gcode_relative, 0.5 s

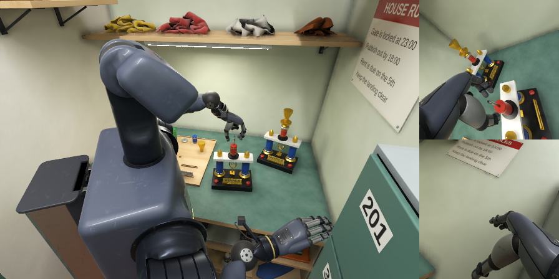R 469 -83 1013, 84 -2 -54, 54 -2 84, 96, tips 15 -12 123, 21 106 124, 4 106 125, -13 107 122, -28 104 102. L 422 403 1062, 1 0 -100, -100 -1 -1, 42, tips 15 -18 124, 24 -76 126, 6 -74 125, -10 -40 66, -21 -39 60. Base. Camera 78 -360 1602, 24 80 -55, 96 -29 -1

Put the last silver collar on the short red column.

T2 G91 G1 X0.0 Y0.0 Z0.0 A0.0 B0.0 C0.0 S71.7
T2 M100 (thumb) 0.4 25.9 -1.8
T2 M100 (index) -7.1 -25.7 -2.6
T2 M100 (middle) -0.1 25.2 -47.3
